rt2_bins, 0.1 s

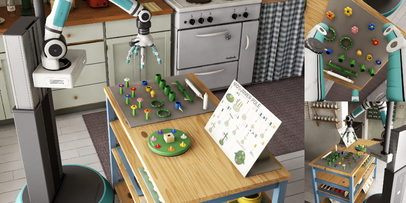R 497 154 1090, 0 0 -100, 0 100 0, 158, tips 0 -90 147, 85 -28 147, 53 73 147, -53 73 147, -85 -28 147. Base. Camera 740 -1981 2073, -8 86 -50, 100 9 -1

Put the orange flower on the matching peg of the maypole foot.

0 128 124 124 128 128 128 0 128 129 128 127 128 128 127 127 128 129 127 128 129 128 128 128 128 128
